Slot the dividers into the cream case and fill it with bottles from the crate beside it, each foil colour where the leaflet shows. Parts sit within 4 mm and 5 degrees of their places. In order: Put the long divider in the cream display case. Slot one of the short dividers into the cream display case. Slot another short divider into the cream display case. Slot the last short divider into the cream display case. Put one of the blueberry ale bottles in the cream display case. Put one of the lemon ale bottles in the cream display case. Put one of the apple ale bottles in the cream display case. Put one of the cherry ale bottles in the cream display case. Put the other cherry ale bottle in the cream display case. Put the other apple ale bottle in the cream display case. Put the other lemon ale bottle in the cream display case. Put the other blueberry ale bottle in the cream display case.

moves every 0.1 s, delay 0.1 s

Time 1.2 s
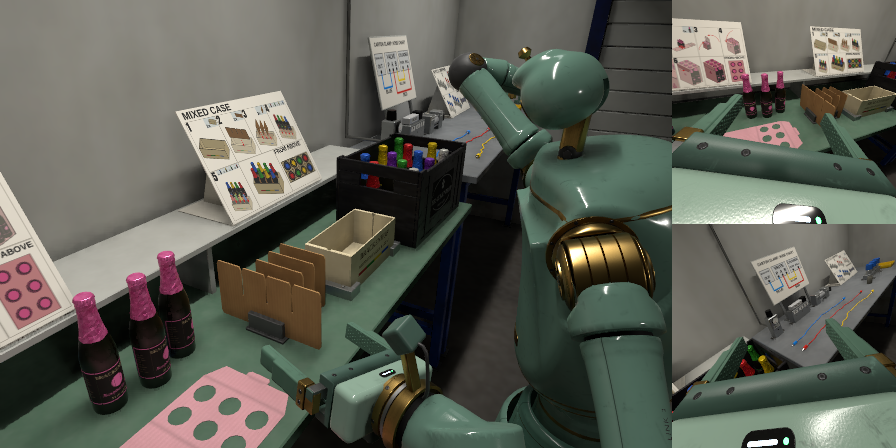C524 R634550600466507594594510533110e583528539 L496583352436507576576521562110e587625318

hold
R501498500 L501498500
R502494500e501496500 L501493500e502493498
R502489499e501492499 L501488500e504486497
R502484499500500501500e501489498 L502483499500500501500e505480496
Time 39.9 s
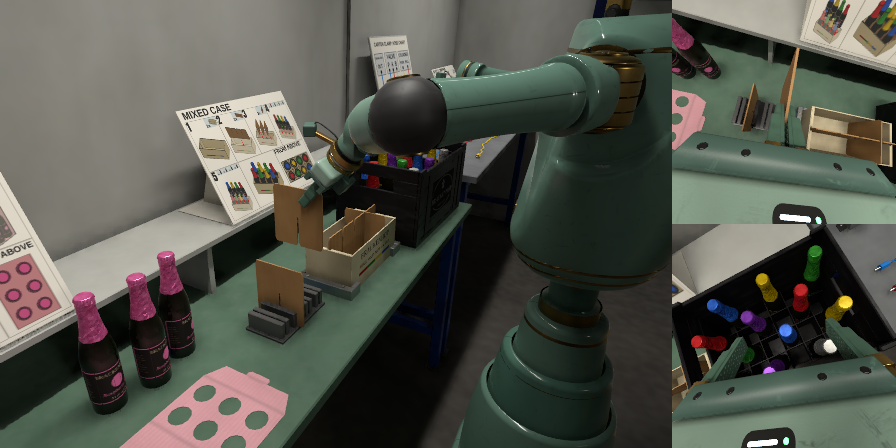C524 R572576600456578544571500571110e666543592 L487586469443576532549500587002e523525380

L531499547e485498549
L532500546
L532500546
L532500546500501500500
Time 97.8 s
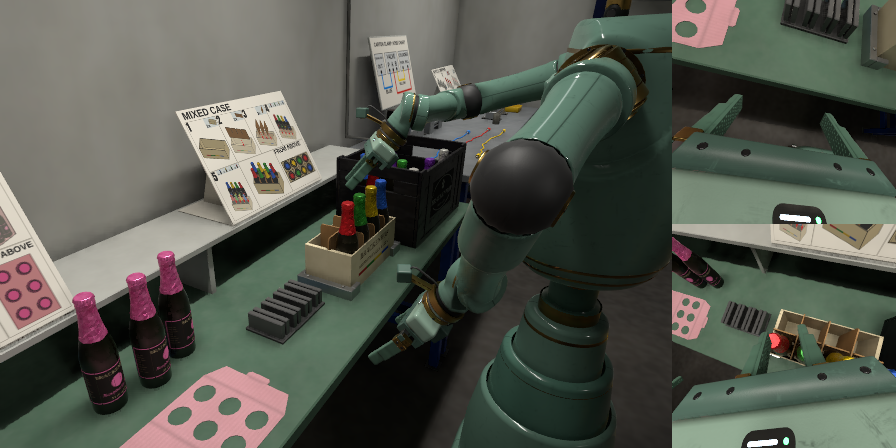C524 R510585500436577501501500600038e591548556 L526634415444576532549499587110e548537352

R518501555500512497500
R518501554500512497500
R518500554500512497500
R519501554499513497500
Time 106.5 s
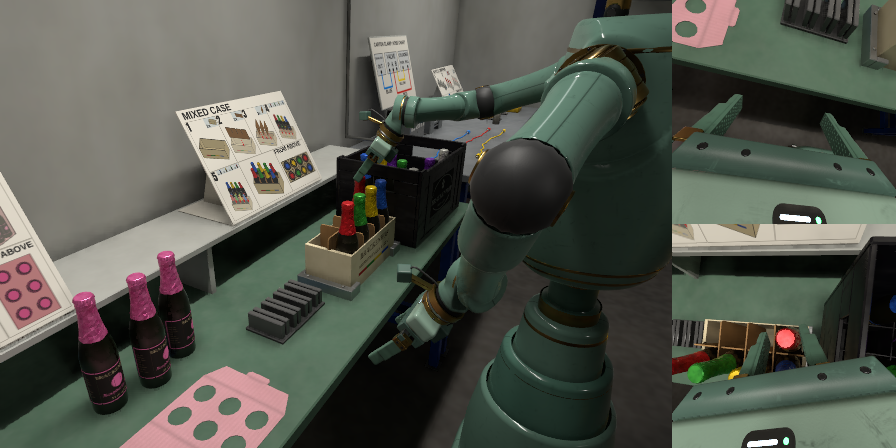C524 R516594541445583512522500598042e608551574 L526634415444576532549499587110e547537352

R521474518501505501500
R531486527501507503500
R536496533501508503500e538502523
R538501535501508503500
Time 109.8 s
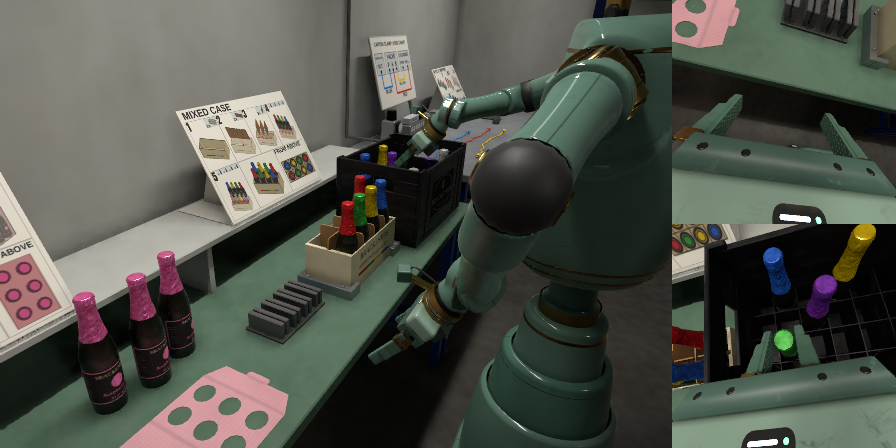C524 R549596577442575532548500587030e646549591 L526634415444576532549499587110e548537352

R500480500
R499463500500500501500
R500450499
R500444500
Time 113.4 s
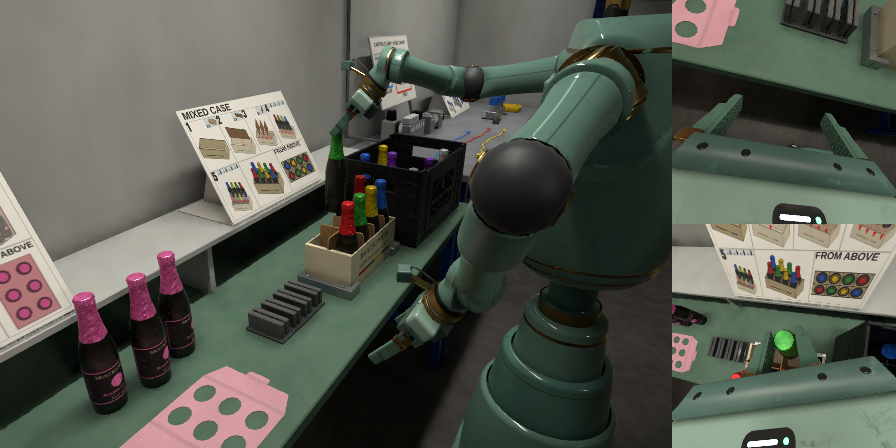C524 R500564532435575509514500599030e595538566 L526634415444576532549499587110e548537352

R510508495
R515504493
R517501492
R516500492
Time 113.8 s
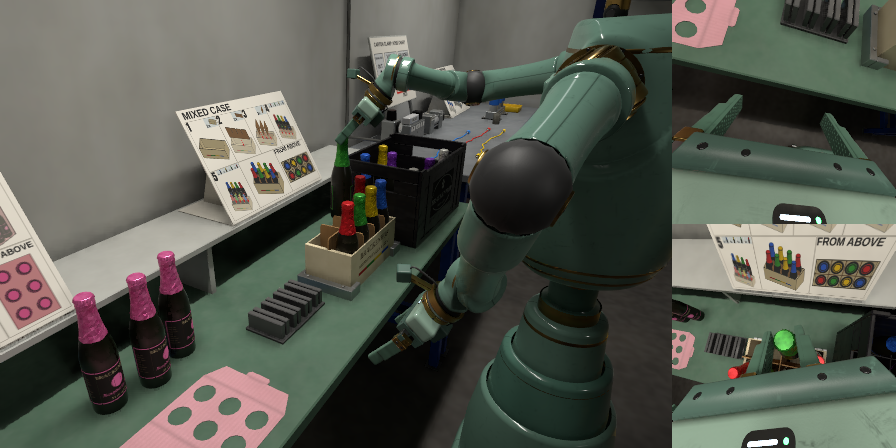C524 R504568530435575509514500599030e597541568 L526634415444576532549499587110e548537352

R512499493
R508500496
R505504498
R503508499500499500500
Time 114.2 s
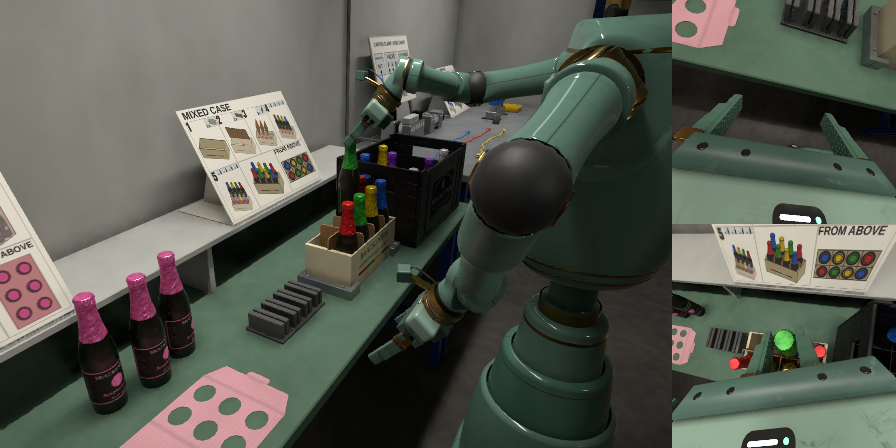C524 R508568527435575509514500599030e598542569 L526634415444576532549499587110e548537352

R501513499
R501518499
R500526500
R500533501
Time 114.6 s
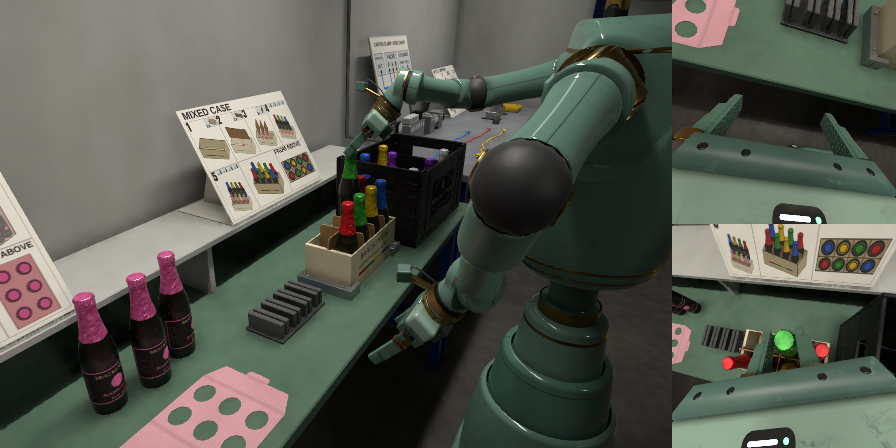C524 R509576527435575508513500599030e599545569 L526634415444576532549499587110e548537352

R500535501
R501532500
R501527500
R501521500
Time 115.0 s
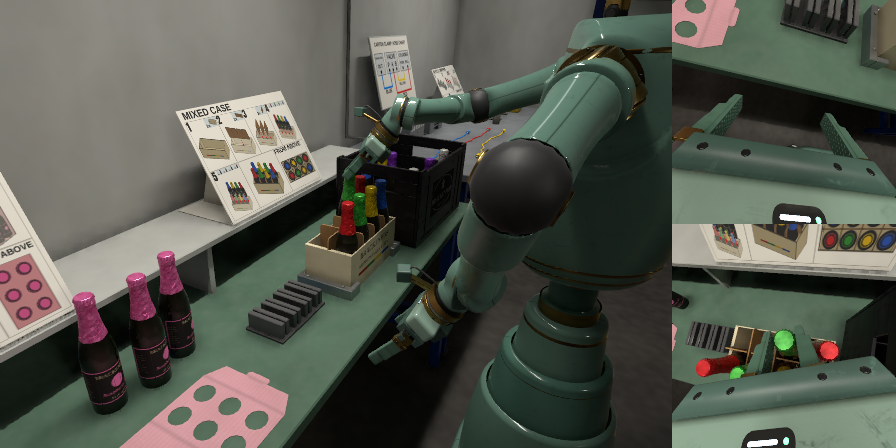C524 R508590528435576509514500599030e601553567 L526634415444576532549499587110e548537352

R502514500
R502509499
R501503500
hold
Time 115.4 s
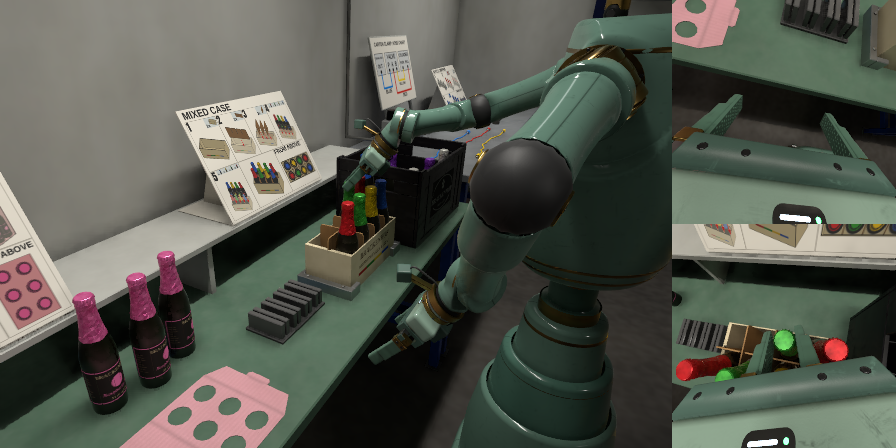C524 R508597528435575509513500599030e603556566 L526634415444576532549499587110e548537352

hold
R501501500500500499512
hold
hold
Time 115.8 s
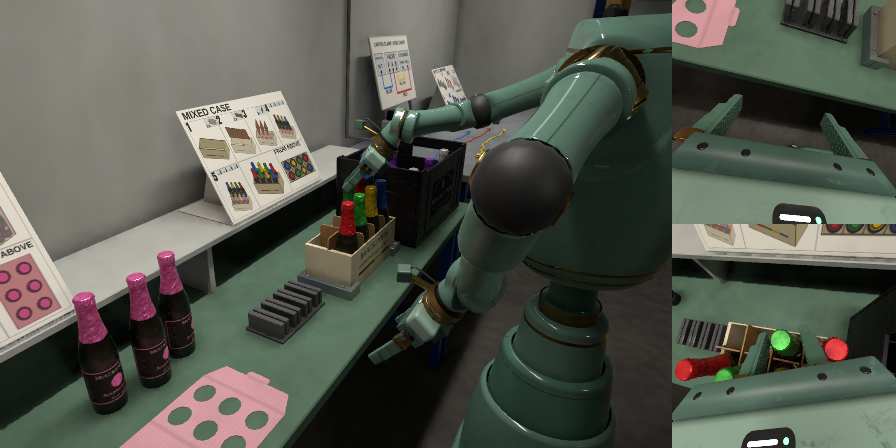C524 R508598528435576509513500599042e602556566 L526634415444576532549499587110e548537352

hold
R500498500
R500490500
R501480502500501501504
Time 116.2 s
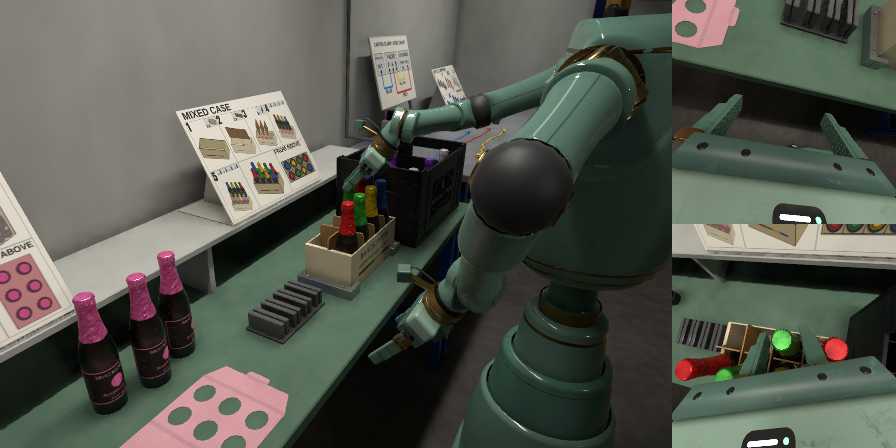C524 R508597528435576509513500599042e602556566 L526634415444576532549499587110e548537352

R505471513500503501500
R509469525500505500500
R515479539500507500500
R519491549500509500500
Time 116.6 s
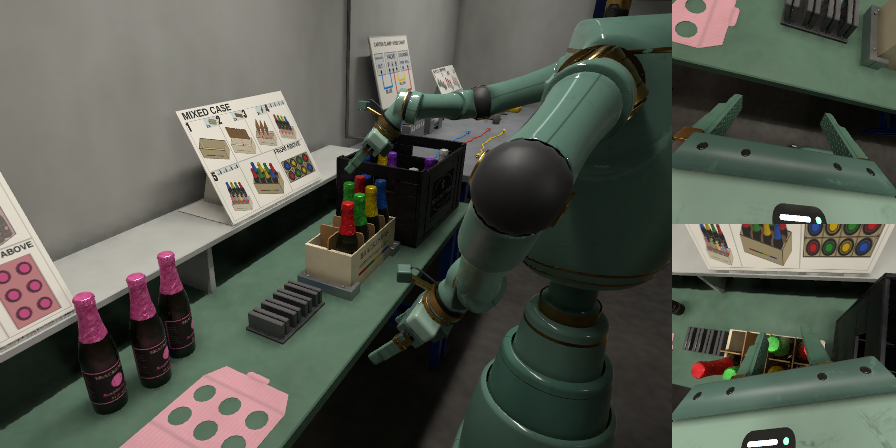C524 R511585535435575512519500598046e604551571 L526634415444576532549499587110e548537352

R521498553500510500500
R521500553500510500500
R520500553500510500500
R521499554500510501500
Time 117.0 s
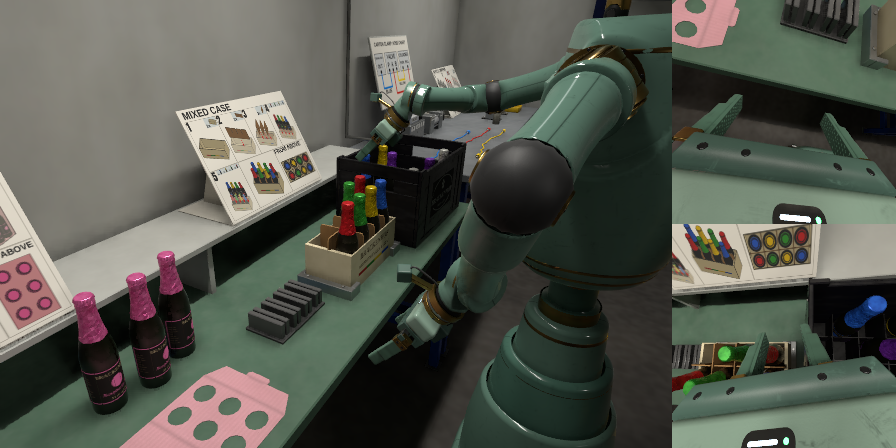C524 R520585558437575521533501594046e616549581 L526634415444576532549499587110e548537352

R521499553501510501500
R521500553501511500500
R521500553500511500500
R521499553500510500500
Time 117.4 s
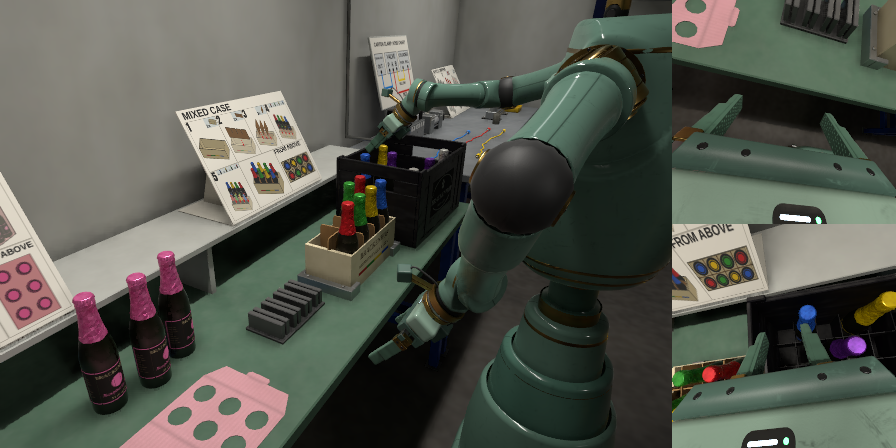C524 R529585582441574531547501588046e629547588 L526634415444576532549499587110e548537352

R521499553501510500500
R521499552501510501500
R520500548500510501500
R518500544500509500500
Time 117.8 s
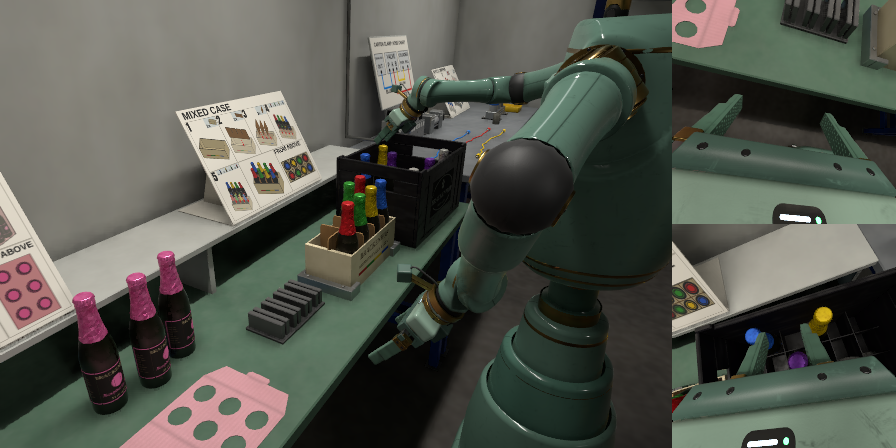C524 R538584604445574540560501580046e639544592 L526634415444576532549499587110e548537352

R513499532501506500500
R508498521501504501500
R504499510
hold
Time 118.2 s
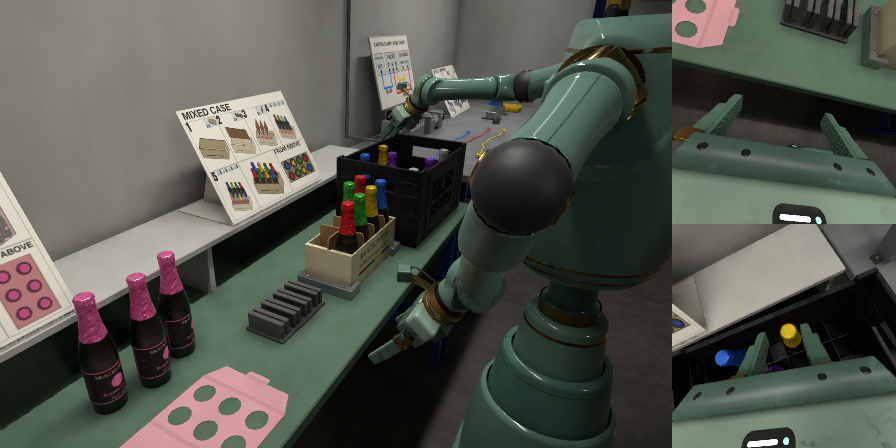C524 R543584617449573545566501575046e644543593 L526634415444576532549499587110e548537352

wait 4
R500500499
hold
hold
hold
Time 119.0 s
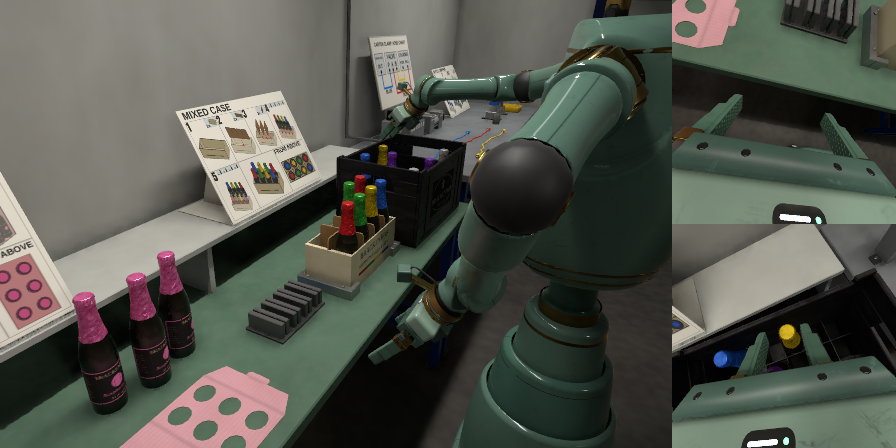C524 R543585617449573545567501575046e644543593 L526634415444576532549499587110e548537352

R499506502
R496514504
R494520506
R493521507
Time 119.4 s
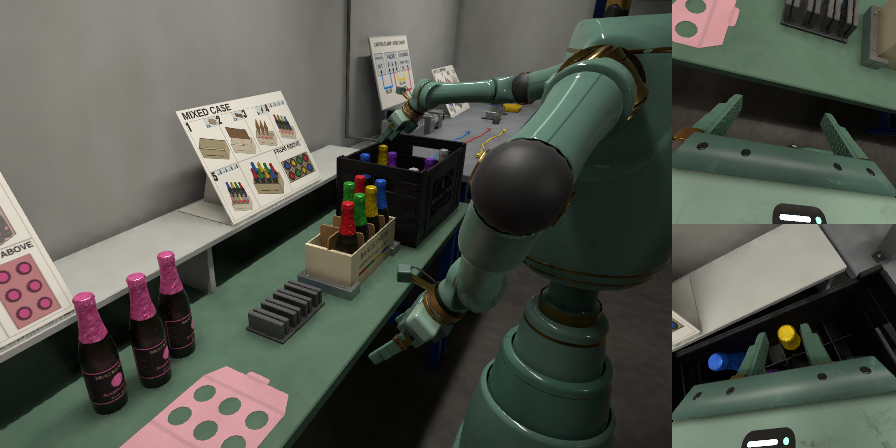C524 R542588618449573545566501575046e643544592 L526634415444576532549499587110e548537352

R494518506
R496513504
R499507502
R500502501
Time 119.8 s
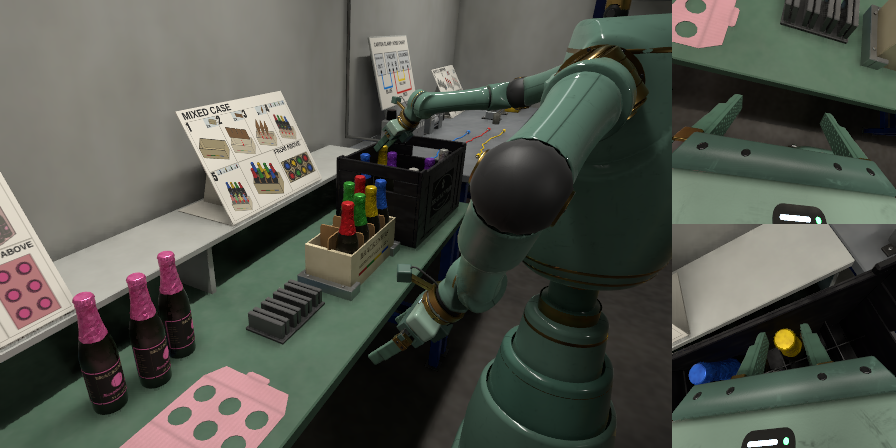C524 R539596621449573545567501575046e640547591 L526634415444576532549499587110e548537352

hold
hold
R500499499500500500460
R501499499500500500460
R500499500500500500465
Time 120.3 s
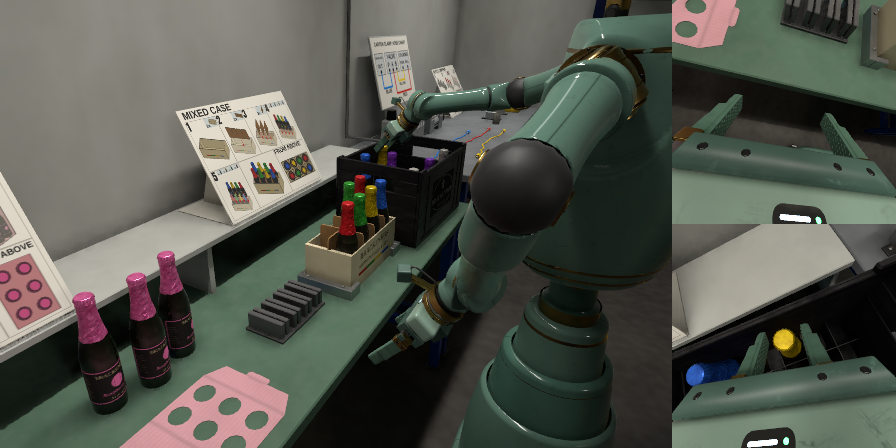C524 R539596621449573545567501575035e639548591 L526634415444576532549499587110e548537352

hold
R500498500
R500489500
R500477500
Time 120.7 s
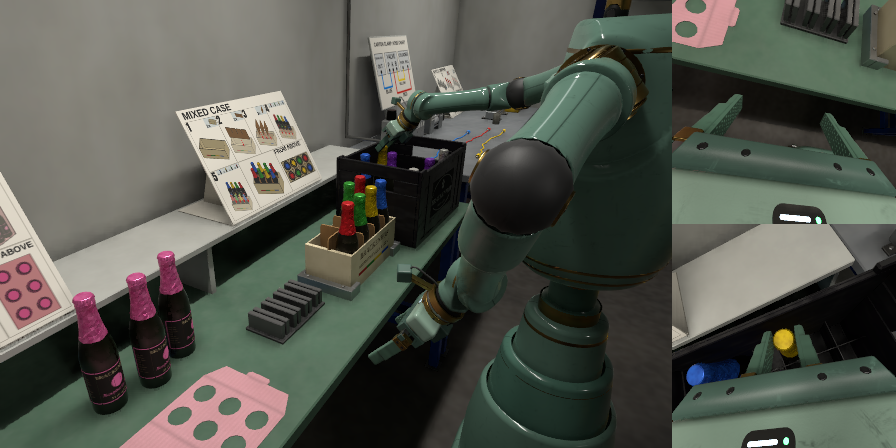C524 R539596621449573545567501575030e639548591 L526634415444576532549499587110e548537352

R500460500
R500448499
R500442500
R500441500
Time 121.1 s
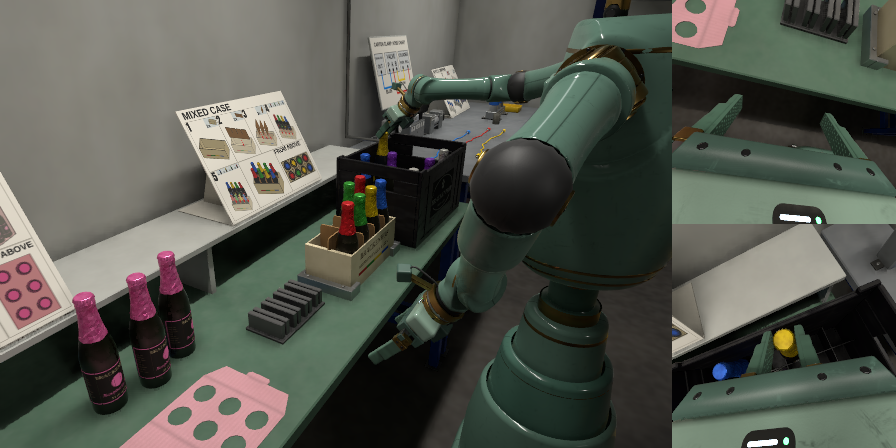C524 R539582621449574545567501575030e640542592 L526634415444576532549499587110e548537352

R500441500
R499441500500500501500
R499441500
R499442497
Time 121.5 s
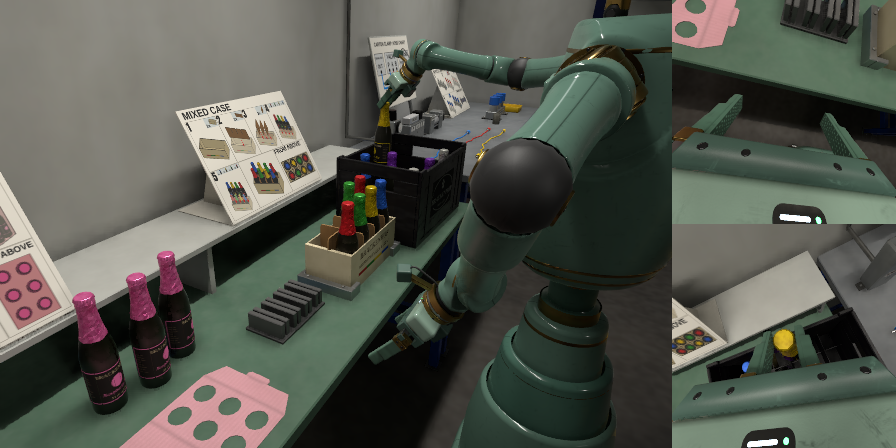C524 R539557621449574544566501575030e638533594 L526634415444576532549499587110e548537352

R493448485500498501500
R486458471500495501500
R481474459500492501500
R478488451501491500500
